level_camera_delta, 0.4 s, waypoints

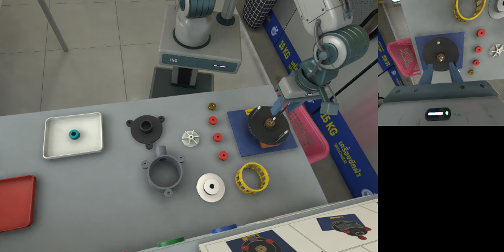R 319 493 325, 1 100 1, -98 1 -20, 40. Camera 1463, 10 88 46, 99 -11 0

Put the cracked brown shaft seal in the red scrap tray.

R501575501500499500500
